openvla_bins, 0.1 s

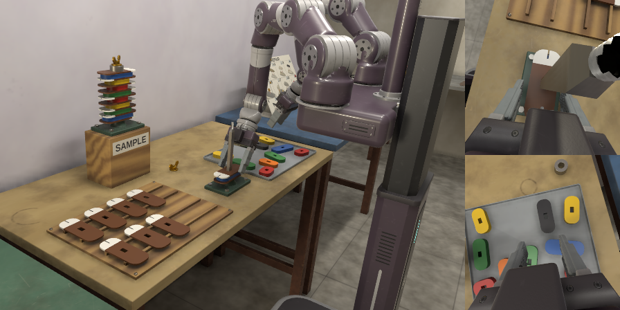R 167 -127 1608, -45 69 57, 59 -25 77, 57. L -1 37 1333, -34 93 -13, -85 -24 47, 65. Base. Camera 1347, 7 -93 -35

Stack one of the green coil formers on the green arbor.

128 128 128 128 128 128 154 131 116 128 127 129 129 176 128 128 128
